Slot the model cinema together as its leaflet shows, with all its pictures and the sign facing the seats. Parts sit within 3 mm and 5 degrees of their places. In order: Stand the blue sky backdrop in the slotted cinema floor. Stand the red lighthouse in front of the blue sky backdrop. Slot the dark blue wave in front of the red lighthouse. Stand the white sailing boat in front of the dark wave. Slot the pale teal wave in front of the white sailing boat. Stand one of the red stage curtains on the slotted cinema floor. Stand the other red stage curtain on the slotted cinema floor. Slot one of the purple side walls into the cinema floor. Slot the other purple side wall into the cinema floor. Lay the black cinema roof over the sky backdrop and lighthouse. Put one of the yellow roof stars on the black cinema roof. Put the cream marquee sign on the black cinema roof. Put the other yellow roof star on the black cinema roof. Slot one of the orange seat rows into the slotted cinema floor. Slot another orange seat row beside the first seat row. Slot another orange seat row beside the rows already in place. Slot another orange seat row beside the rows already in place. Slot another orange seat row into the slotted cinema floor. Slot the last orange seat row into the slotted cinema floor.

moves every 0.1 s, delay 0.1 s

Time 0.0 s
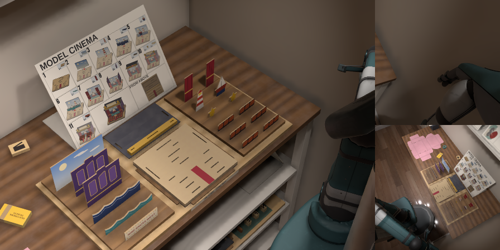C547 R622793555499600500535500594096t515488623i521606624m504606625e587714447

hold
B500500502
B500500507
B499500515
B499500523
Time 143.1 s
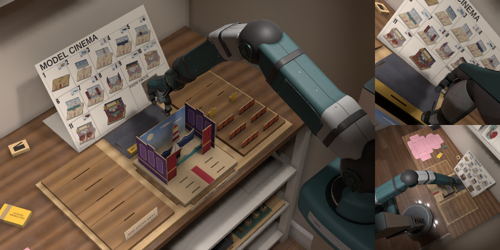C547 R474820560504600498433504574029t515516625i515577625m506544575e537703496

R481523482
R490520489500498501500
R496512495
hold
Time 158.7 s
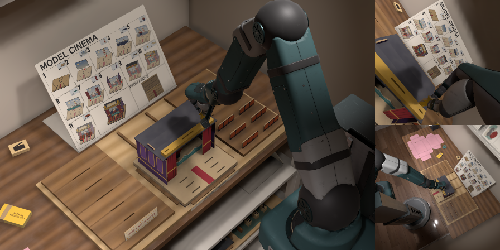C547 R507795536516596525430493571000t515538624i517552625m506545563e541669466

hold
hold
hold
hold
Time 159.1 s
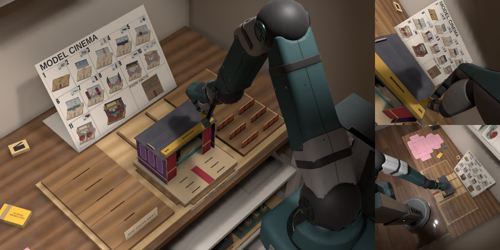C547 R507795536515596525430493571000t515538624i517552625m506545563e541669466

R506499505501503501500
R512500510502505503500
R511505510501505502500
R506509507
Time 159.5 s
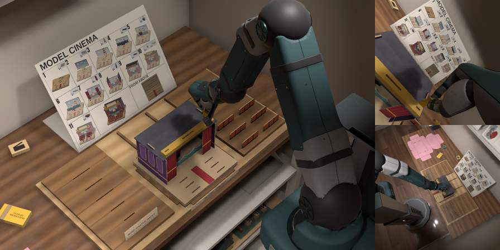C547 R511795539514596525433490574000t515538624i517552625m506545563e543670468

R502509502500501500500
R501506500
hold
hold
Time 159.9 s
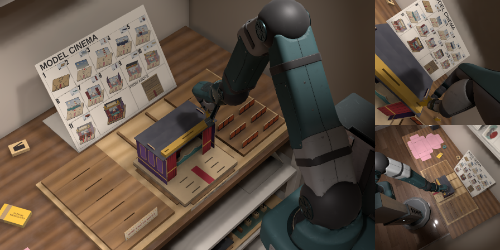C547 R511798540514596525434490575000t515538624i517552625m506545563e542672469

hold
R499501500501501501500
hold
R500502500500501501500
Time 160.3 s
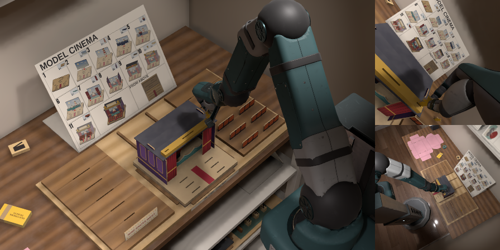C547 R511799540513596526435489575000t515538624i517552625m506545563e542672470

R500503500
R500504500
R500504500
hold
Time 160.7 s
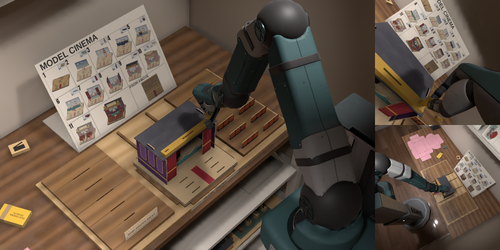C547 R511800540513596525435489576000t515538624i517552625m506545563e542673470

hold
hold
R500501500
R500502500
R500504500
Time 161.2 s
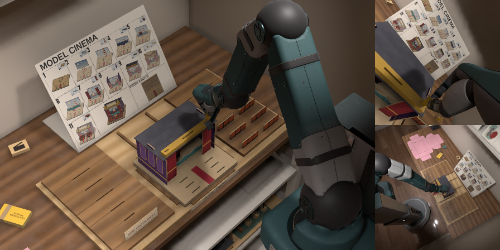C547 R511800540513596525435489575000t515538624i517552625m506545563e542673471

R500505499
R500504499
hold
hold
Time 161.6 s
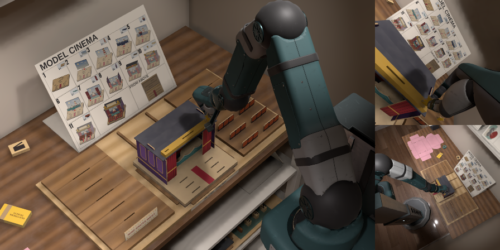C547 R511802540513596525435489575000t515538624i517552625m506545563e541675472

hold
Rt501503499i501496499
Rt500501500i500499500
Rt500498500i500502500
Rt500496500i499504500
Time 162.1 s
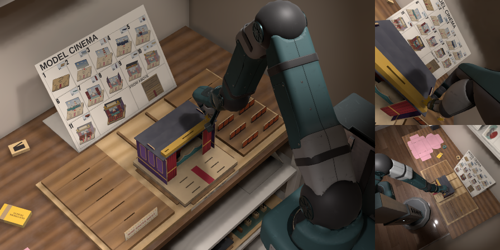C547 R511802540513596525435489575000t515538624i517552626m506545563e541675472

Rt500493500i499510500m500500502
Rt501493500i499509499m500497504
Rt500498500i499506500m500500505
Rm500500504
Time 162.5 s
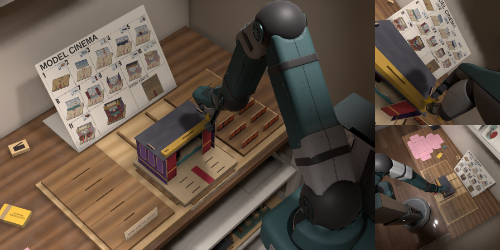C547 R511802540513596525435489575005t515532624i516560625m506544565e541675472

R500496500m500502505
R500488500i500499500m500500506
R500481500
R500479499m500499503
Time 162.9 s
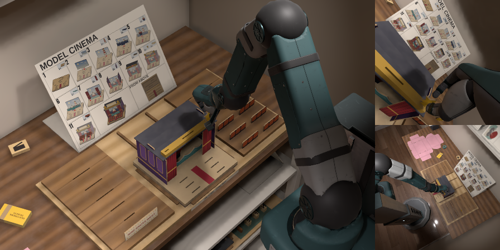C547 R511800540513596525435489575006t515532624i515562626m506544571e542673470

R497484494500500501500
R492493487499500502500
R485503477497500504500
R478509466496500506500
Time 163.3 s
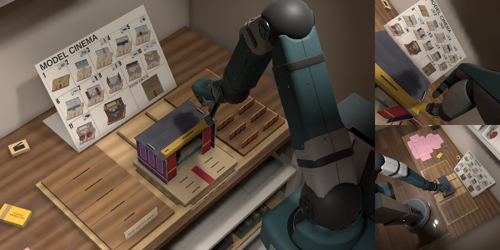C547 R510794537512596525435488575005t515532624i515562626m506543574e543669466

R474512459495499507500
R472513456495499507500
R471514455494498507500
R470514455494498507500
